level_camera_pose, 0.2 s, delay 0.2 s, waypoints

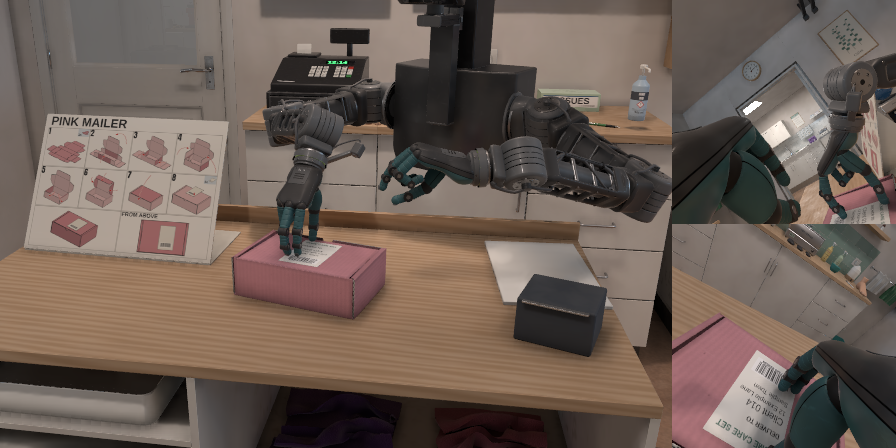R -59 458 1169, 0 100 -2, -40 -2 -91, 67, tips 15 7 125, 23 86 126, 6 93 125, -10 42 57. L 97 343 1109, -74 68 3, 68 74 0, 8, tips 15 -31 124, 16 -64 126, 7 -43 74, -10 -41 66. Base. Camera 547, 0 34 94, 100 0 0
R485615542500600498460498409067t500500500i500500500m500500500r500500500 L524586527426568503568574500008t500500500i500500500m500500500r500500500 B500500500

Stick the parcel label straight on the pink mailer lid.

R491611540499600499460499408082t500491499i500510499m500502500r500498509 L524586527427568503568573501009t500500501i500499500r500499500 B500501500
